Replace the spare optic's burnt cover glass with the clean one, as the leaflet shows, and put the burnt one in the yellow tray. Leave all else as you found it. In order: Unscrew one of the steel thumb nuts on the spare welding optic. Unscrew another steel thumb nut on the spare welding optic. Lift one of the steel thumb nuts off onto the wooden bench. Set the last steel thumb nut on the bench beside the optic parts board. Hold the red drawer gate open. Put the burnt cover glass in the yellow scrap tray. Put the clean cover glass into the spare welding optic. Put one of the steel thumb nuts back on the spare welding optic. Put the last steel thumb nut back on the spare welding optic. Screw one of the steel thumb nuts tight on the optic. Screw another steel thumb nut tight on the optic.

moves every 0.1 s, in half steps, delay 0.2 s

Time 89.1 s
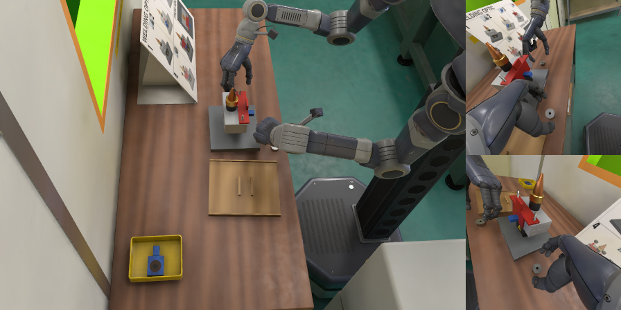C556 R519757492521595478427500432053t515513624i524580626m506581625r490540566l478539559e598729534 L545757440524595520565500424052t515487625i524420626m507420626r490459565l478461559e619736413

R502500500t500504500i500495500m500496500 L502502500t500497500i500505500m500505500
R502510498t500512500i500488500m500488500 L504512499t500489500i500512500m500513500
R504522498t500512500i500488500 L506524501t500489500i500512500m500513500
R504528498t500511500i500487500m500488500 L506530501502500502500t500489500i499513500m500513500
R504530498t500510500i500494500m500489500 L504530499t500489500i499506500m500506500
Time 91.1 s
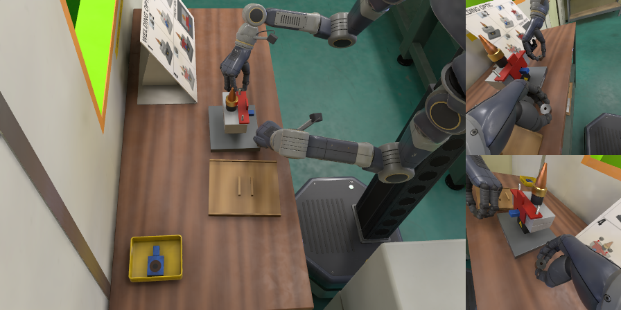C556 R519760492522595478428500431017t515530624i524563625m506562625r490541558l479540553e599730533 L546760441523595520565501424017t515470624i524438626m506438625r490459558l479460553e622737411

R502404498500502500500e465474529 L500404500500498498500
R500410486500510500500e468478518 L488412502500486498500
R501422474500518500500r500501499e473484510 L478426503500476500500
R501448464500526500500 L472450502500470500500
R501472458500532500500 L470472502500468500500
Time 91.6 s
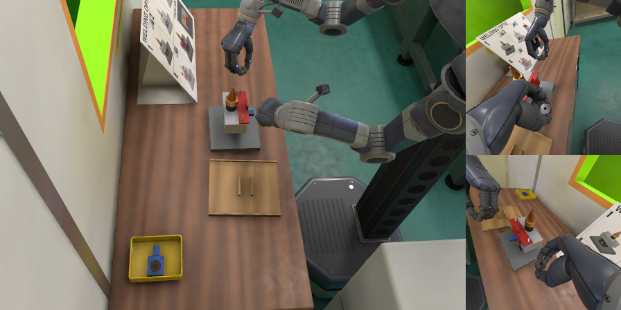C556 R518735490520595477424500435017t515530624i524563625m506562625r490542557l478541552e592724539 L544735441522595522570501429017t515469624i524438626m506438625r490458556l478458551e610733422

R500486456500534500500 L470486504500466500500
R500494454500532500500t502511497i498493498m500496498r500501499 L469492506500466500500
R500498454498530500500t502510498i499494499m500496499 L469496506500466500500
R500504456498526500500t502509498m500497499 L468498504500466502500
R499510462500520502500 L470496504500466502500
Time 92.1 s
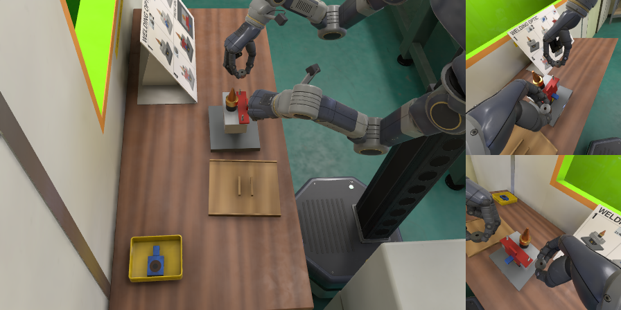C556 R518729479513595472408500460017t515530624i524563625m506562624r490543556l478541551e590725536 L534729443514595528589500454017t515469624i524438626m506438625r490458556l478458551e606730427

R500514468500514500500 L471496506500468500500
R502508482500508500500 L469500506500470500500i498509497r500499499
L467506506498472502500
L469512506498480502500
L474514505500488500500
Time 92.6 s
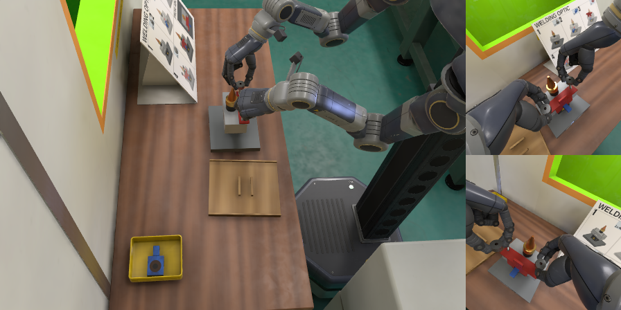C556 R517731471508595470404500474017t516530624i524563626m506562625r490543556l478541551e590728531 L525729445505595531599500483016t515470624i524438625m506438625r490457556l478458551e607729429

L486508502500492500500
hold
L502498500
hold
R502500498
R502504498500500502500 L502502498498502502500
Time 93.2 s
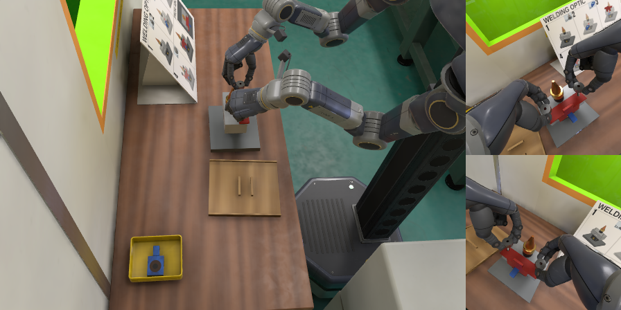C556 R517731471508595470404500474017t516530624i524563626m506562625r490543556l478541551e590728531 L519732446502595530600500492016t515470624i524438625m506438625r490457556l478458551e607728430

R502506498 L502504498497502504500
R504506499502500502500 L504506499
R504506499 L504506499498500502500
R502508500 L502508498
R502510500 L502510498
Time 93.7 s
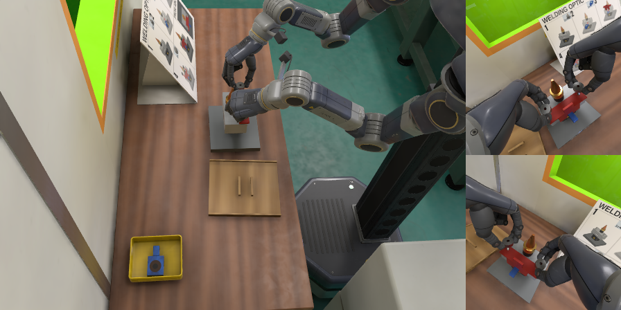C556 R517733471507595471404499474017t516530624i524563626m506562625r490543556l478541551e592729530 L519733446501596529600502491016t515470624i524438625m506439625r490457556l478458551e608729429

R502510498 L502510498
R502510498 L504510499e504500503
R502510500 L504510499
R502510500 L502510500
R502506498 L502508498
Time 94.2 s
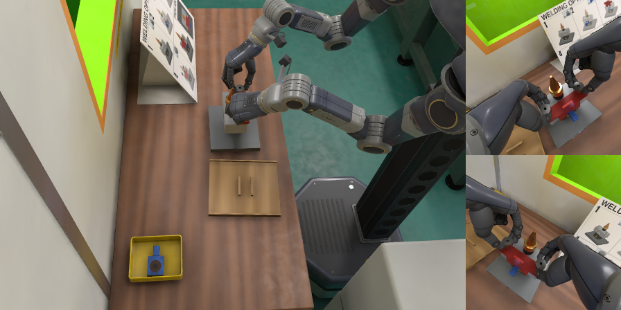C556 R517736471507595471404499473017t516530624i524563626m506562625r490543556l478541551e594730529 L519736446500596528600502492016t515470624i524438625m506439625r490457556l478458551e610730429

R502504498e503498506 L502504498
hold
Rt502511497i498493498
Rt502512496i498493497m500496498
Rt502514496i498492497
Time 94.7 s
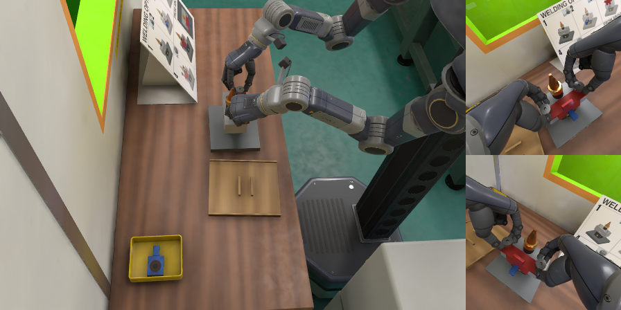C556 R517737471507595470404499474017t515530624i524562625m507561624r490543556l478541551e595730529 L519737446500596528600502491016t515470624i524438625m506439625r490457556l478458551e611730428

Rt501510497i499494498m500497499 Lt501489497i498507498m500504499
Rt500503500i500498500m500499500 Lt500496499i499502499m500501499
Rt500499500i500501500m500501500 L502502500502498500500t500501500i500499500m500499500
R504502499492508499500t500498500i500502500m500502500 L504502498510490499500t500502500i500498500m500498500
R504502499485518496500t500497500i500504500m500504500 L503500496518482498500t500503500i500497500m500497500
R504498499481524494500t500496500i500504500m500505500 L503500494522478497500t500504500i500496500m500496500
R506498497483522496500t500496500i500506500m500506500r500498504l500499502 L504498498522480499500t500505500i500494500m500494500r500502504l500501504
R506500485490512497500t500498500i500504500m500504501l500498505 L502498514514486500500t500503500i500496500r500501504l500501503
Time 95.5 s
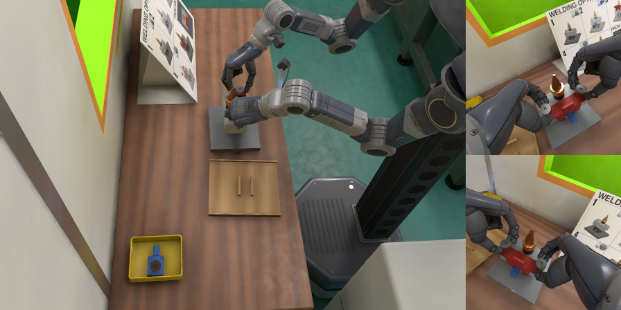C556 R517738471506593463402499482024t515527624i524566626m507565624r490543556l478541551e598731527 L519738446498593537600501501023t515473625i524435625m506436625r490457556l478458551e612731427

R508498471i500502500r500498507l500499504 L498500529r500502507l501502505
R521498475 L483500522500500500500l500500503
R534500496r500500504l501500502 L472500502r500500504l500500503
R524500543r500500502 L484498456r500500502l500500503
R500500581m499496499r500500502l500500502 L509498418t500499500i500499500r500500502l500500502
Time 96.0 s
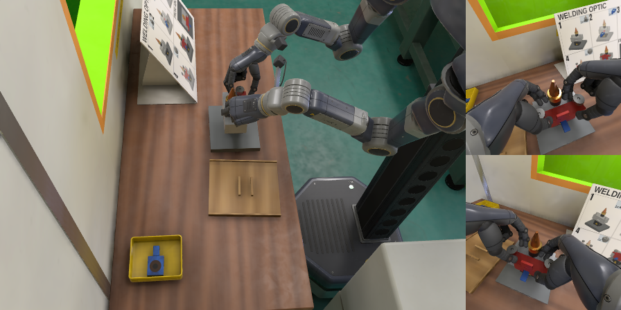C556 R520738466504590456400500490032t515524624i524570626m507571626r490540563l478540556e602734523 L517738450496590544600500509031t515477624i523432625m506430625r490460563l478460556e614731428

R466500565502502500500m497488497r500500502l500500502e478488535 L544498432t495494499l501500501
R444500517i497489498m499492497 L565498486t496491499r500500501l501500501
R460498455i499496499m500499499 L545498549t499498499e537508489
R497498418i500499500m500501500 L505500582l500501501
R540500438l501499501 L467500571t500501500
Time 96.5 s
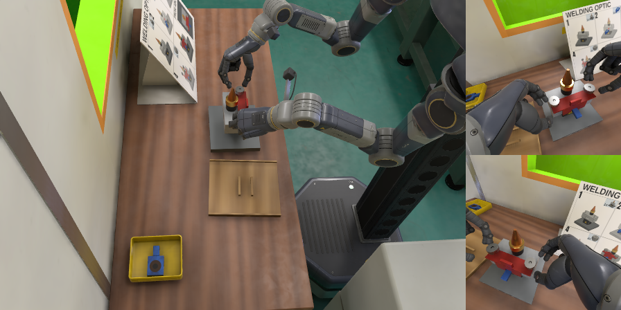C556 R513738476504590456400500490030t515524624i524569625m506568624r490540566l478540559e601733527 L524738440495590544600501510031t515476624i523429625m506430625r490460566l479460559e617734421

R564500484t509509500i500501500m500501501 L445500527i501508499
R548498544t502503500 L462498455i500502500m501503500
R509498582 L501496417
R466502563i500499500m499488497e477486537 L541498430t496495499i500499500
R442500516i497488499 L564498484t496491499
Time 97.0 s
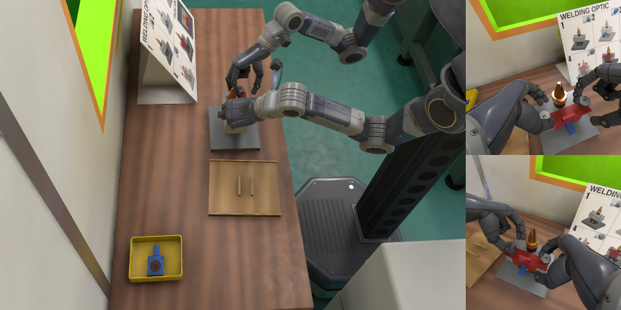C556 R521737472504590456401499490040t515524624i526578626m507580628r490540566l479539560e606735521 L516738445496590544600500508039t520484625i524431625m506430625r490460566l478461560e612730428

R460498455i499496500m500499500 L545500549t499498500
R497498418i500499500 L505500582e507492525
R542500436i500501500 L467500571t500501500
R566504481t511509500 L445500529i501508499m501504499
R546500544t503503500 L462500455i500502500
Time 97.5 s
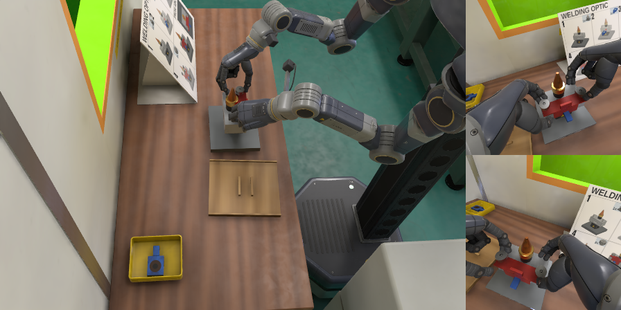C556 R515737467505590457401500490036t510518625i523569625m506570625r490540566l479539560e597731527 L522737448495590544599501510035t514476624i524427625m506425627r490460566l478461560e618733423

R509498582 L499496417
R466500565t499500500m498489497 L541500430t496496499
R442498518i498489499m499493498e440474550 L564498484t496491499i500499500
R460498455m500499500 L545500549t499498500
R499500417i500499500 L505500584e505494526
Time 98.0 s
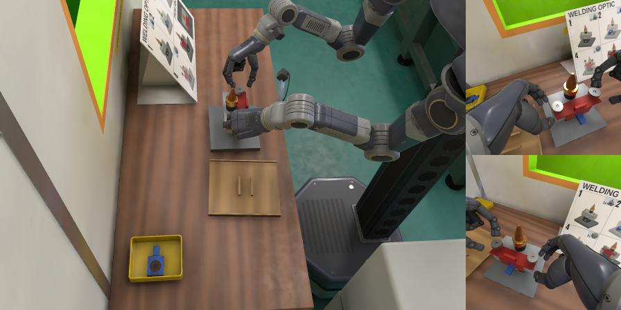C556 R516738477504590456400500490031t515524624i524571626m506570625r490540566l479539560e605734523 L521738438495590544600501509032t515477624i524431625m507430625r490460566l478461560e614733424

R542500436 L467500571t501501500i501504500e471478554
R566502481t511509500i500501500 L445500527i500508499
R546498544t504503500 L462498455i500502500
R508498580t501501500 L501498417
R466502565m498489497 L541500430t495496499
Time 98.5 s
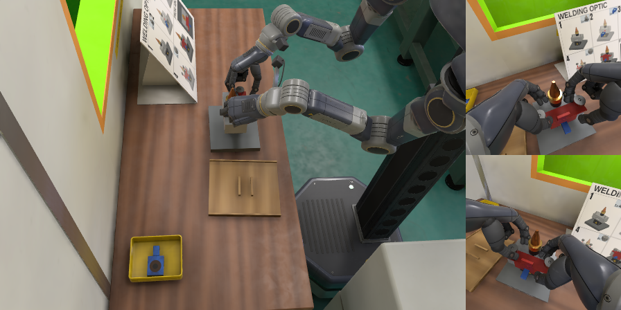C556 R521738468504590456400500490034t515524624i524570626m507576627r490540566l479539560e603734523 L516738449496590544600500509032t516477624i523431625m507430625r490460566l478461560e613731429

R442500518t499500500i497489498m499493498 L562498484t495492499
R460498455i499496499m500499499e441478528 L543500549t499498500
R499498415i500499500m500501500 L505500584
R542500436 L467500573
R566502481t511509500 L445500527i500508499e452472553
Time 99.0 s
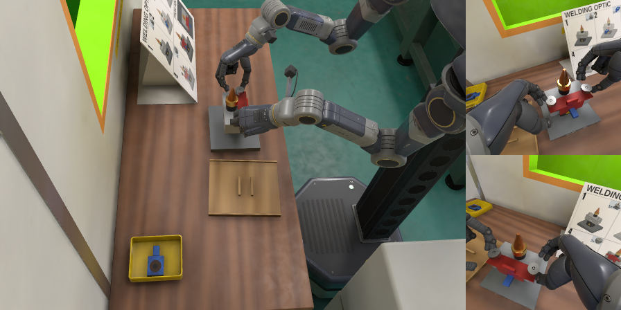C556 R513738472504590457400500491035t507519624i523569625m506569625r490540566l479539560e598732527 L524738443494590543599501511035t515476624i523423626m507430625r490460566l478461560e619734421

R548498544t503503500 L462498453i500501500e460484521
R509498582m500499500 L501496417e486504486
R466502565m498488498 L541500430e523520463
R442500518i497489498 L564500484t495491499
R460496455m500499500 L545500551t499498500
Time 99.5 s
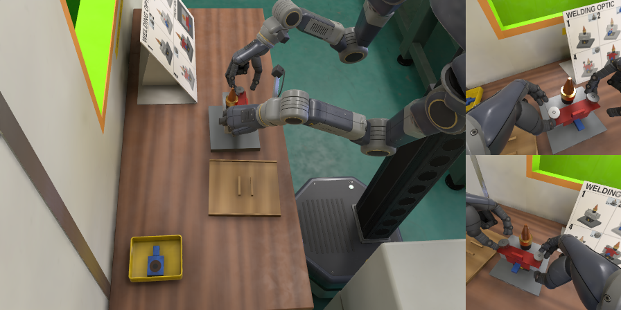C556 R520738477504590456400500490035t516524624i525576626m506572626r490540566l479539560e607735522 L517738439495590544600501510035t516480625i524431626m507430625r490460566l478461560e612731427

R497498418t499500500 L505500584
R542500436t503501500i500501501 L465500573
R566504481t510509500 L445500527i501509499
R548498546e562516480 L462498453i500502500e462484519
R509498582t501501500 L501496417i500499500e487500490
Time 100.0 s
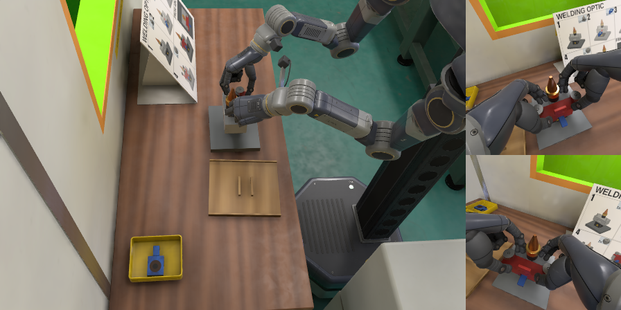C556 R518738466504590457400500490033t514522625i523570625m506570625r490540566l479539560e599733524 L519738450496590544600500509031t514476625i523431625m507429625r490460566l478461560e616732426

R466500565t499500500m498488497 L539500430
R442498516i498489498 L565500486t496492498
R460498453m500499499 L545500549t500498499
R499500417i500499500m500501500 L505500582
R542500438i500501500 L465500573
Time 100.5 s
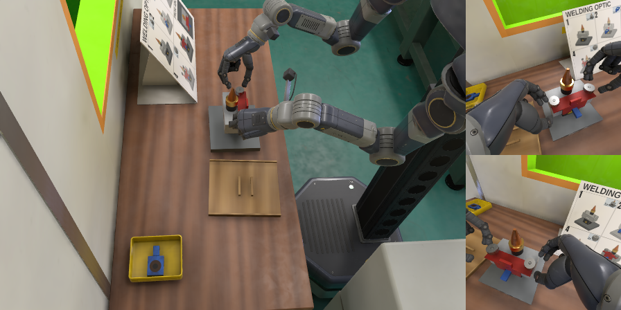C556 R513738476504590456400500490030t515524624i524569625m506569625r490540566l479539560e601732527 L524738440495590544600501510031t515476624i523430626m507430625r490460566l478461560e618734422

R566502481t511509500 L445500529i501508499
R548498544t503504500 L462498455i500502500
R509498582t501501500e529504504 L501496415i500499500e487502490
R466502565m498488497 L541500430t495496500
R442500518i497489499 L563498486t495492499
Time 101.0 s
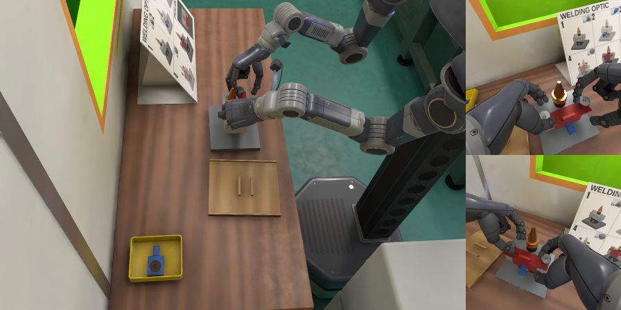C556 R521738472504590456401499490040t516524624i526577626m507580627r490540566l479539560e606735521 L516738445496589544600500508038t521484625i524431625m507430625r490460566l478461560e612731428

R460498455m500499500 L543500549t499498500
R499498415i500499500 L505500582
R542500436t503501500 L467500571
R566504481t510509500 L445502527i501508499
R548498544t502503500e562518478 L462500455i500502500
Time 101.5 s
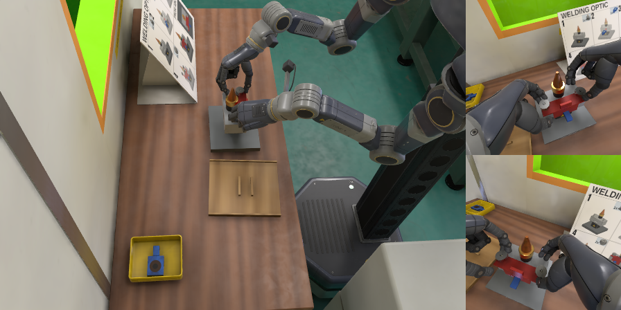C556 R515738467505590457401500490036t511518625i523569625m506569625r490540566l479539560e597732526 L522738448495590544599501510035t515476624i523427626m506425626r490460566l478461560e618734423

R509498582e529502506 L501496417i500499500
R466500565m498488497 L539498430
R442498518i497489499 L562498484t496492499e550520463
R460498455m500499500 L545500549t499498499
R496498420i500499500 L509500582
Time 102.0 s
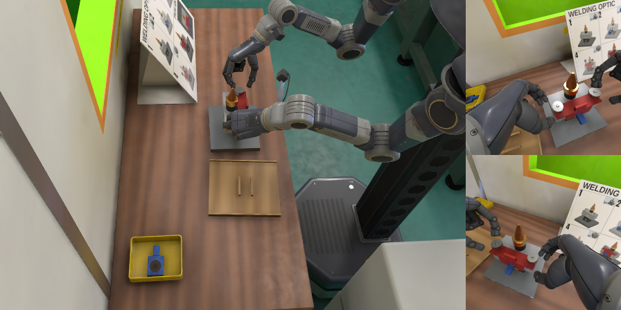C556 R516738477504590456400500490031t515524625i524571625m506570625r490540566l479539560e605734524 L521738438495590544600501509032t515477625i523430625m507430625r490460566l478461560e614733424

R523500445i500501500 L484500563t500501500
R533504490t511509500 L476500519i501509500
R524500513t503504500 L483500490m500507499
Rt500501500 L495498495i500501500m500502500
Li500499500
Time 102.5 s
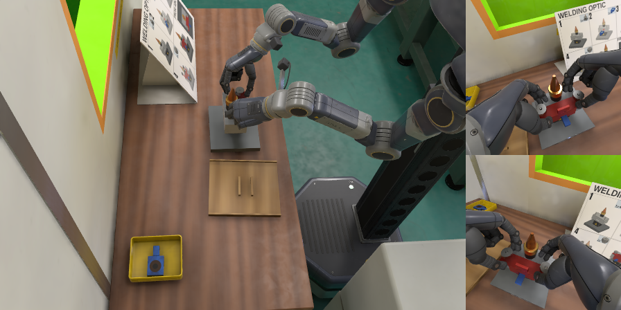C556 R517739468504590456400500491031t516524624i524570625m506569625r490540566l479539560e600733525 L520738448496590544600500509032t515477624i524430626m507430625r490460566l478461560e616732426

Li500499500m500499500
hold
hold
R523498491 L485498510
R539498489 L471498510
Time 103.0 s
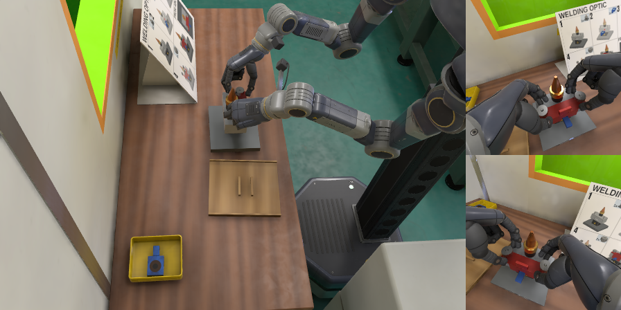C556 R517739469504590456400500490031t515524625i524570625m506569625r490540566l479539560e601733524 L519738447496590544600500509032t515477624i524430626m506430625r490460566l478461560e615732426

R524500533 L483500464
R500500577e517502510 L508500420
R466500565m498487497 L541500430t495495499
R444500515i498489499 L565498486t495491499
R460498453m500499500 L545498549t499497500e539508487
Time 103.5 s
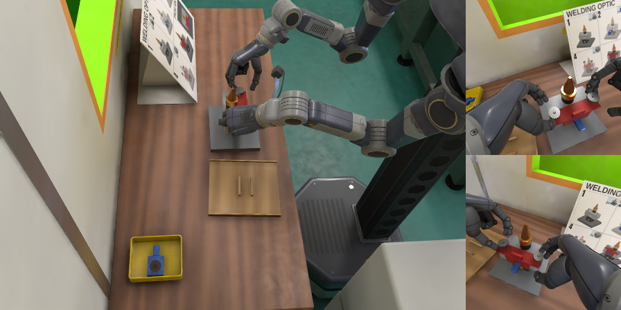C556 R520739477504590456400500490035t515524625i525576626m506572626r490540566l479539560e607735522 L517739439495590544600500510035t516480625i524430626m506430625r490460566l478461560e612731426

R497498416i500499500m500501500 L505500582t500499500
R540500438 L467500573t501501500
R568504481t513509500i500501500m500501500 L446498533i501508499
R548500544t504504500 L461500467i500502499
R507498582t501501500e527504505 L500498419
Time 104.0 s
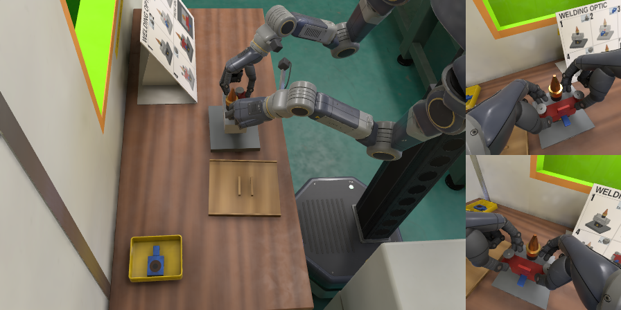C556 R518739466504590457400500491033t514522625i523571626m506569625r490540566l479539560e599733525 L519738449495590544600500510032t515476624i524429626m506430625r490460566l478461560e617732426

R464500565m498488497e475486540 L541498430t495495499
R441498524i496489499m499490498e440474548 L564498484t495491499
R460496457i499496499m500498500 L545498551t499498500
R498498420i500499500m500501500 L505500584
R540500438 L466500577i501500501e471478552
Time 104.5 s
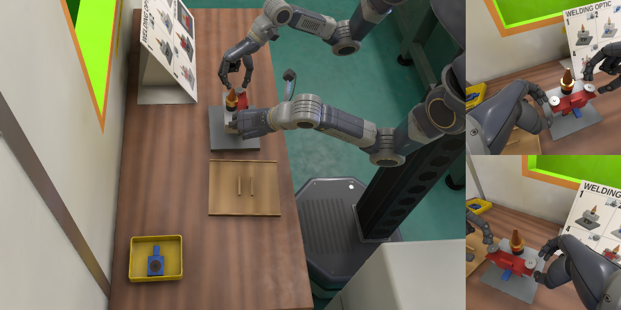C556 R513738476504590457400500490030t516524624i524570626m506568625r490540566l479539560e601733527 L524738440495590544600501510031t514476624i523430625m506430625r490460566l478461560e618734422

R568504479t515508501i500501500 L444502534i501508500e451472555
R548500544t505504500 L462500459i501502500
R509496582t501501500m500499500 L501496417i501501500
R463500569t499500500m497487497 L541498428
R439500524t499499500i496488499m499490498 L564498480t492491498
